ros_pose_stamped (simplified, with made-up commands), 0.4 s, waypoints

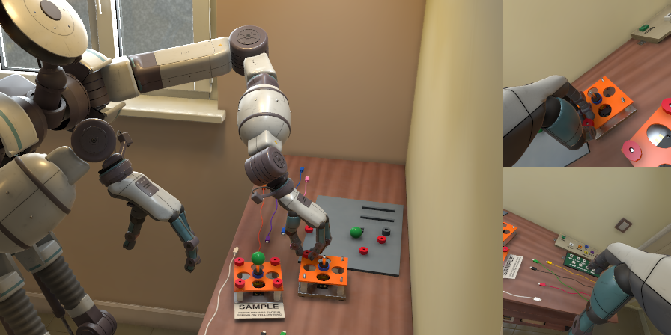R 618 -331 319, 0 0 -100, 100 0 0, 119, tips 21 -14 152, 30 130 154, 6 130 155. L 765 141 71, 1 1 -100, -99 -16 -1, 12, tips 24 -41 152, 34 -74 154, 9 -73 154. Base. Camera 1216 -1279 1059, -35 82 -45, 92 40 1
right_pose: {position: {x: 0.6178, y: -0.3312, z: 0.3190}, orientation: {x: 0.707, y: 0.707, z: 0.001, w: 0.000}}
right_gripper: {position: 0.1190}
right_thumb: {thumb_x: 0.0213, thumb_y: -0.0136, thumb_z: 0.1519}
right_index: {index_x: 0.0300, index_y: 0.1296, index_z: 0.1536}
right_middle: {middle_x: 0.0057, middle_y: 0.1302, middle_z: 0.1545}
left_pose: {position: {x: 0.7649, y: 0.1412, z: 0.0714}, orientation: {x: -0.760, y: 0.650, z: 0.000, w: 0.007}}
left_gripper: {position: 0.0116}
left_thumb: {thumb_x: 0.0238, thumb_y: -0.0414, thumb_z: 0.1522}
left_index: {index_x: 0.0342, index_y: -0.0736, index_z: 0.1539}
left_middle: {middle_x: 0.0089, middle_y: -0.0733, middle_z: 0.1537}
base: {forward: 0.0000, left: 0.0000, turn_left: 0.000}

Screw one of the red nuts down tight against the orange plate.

right_pose: {position: {x: 0.6180, y: -0.3309, z: 0.3190}, orientation: {x: 0.707, y: 0.707, z: 0.000, w: 0.000}}
left_pose: {position: {x: 0.7667, y: 0.1433, z: 0.0714}, orientation: {x: -0.605, y: 0.796, z: -0.005, w: 0.004}}
left_gripper: {position: 0.0000}
left_thumb: {thumb_x: 0.0228, thumb_y: -0.0704, thumb_z: 0.1412}
left_index: {index_x: 0.0312, index_y: -0.0594, index_z: 0.1488}
left_middle: {middle_x: 0.0081, middle_y: -0.0594, middle_z: 0.1473}
base: {forward: 0.0000, left: 0.0001, turn_left: 0.000}
